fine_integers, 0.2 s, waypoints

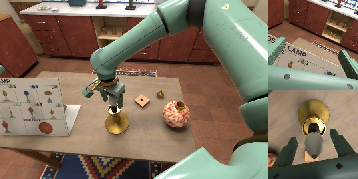R 451 -89 197, 0 0 -100, 82 57 0, 68. L 645 295 358, 96 -16 -25, -16 -99 1, 110. Base. Camera 129 -35 618, 61 -30 -73, -44 -90 0
45086,-8936,19696,-14537,-27848,-58,6804,64530,29535,35792,23926,-1900,18568,11000,0,0,0

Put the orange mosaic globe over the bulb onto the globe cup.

45142,-8920,20696,-14544,-27854,-31,6804,64516,29487,35788,23870,-1965,18598,11000,-1,1,0
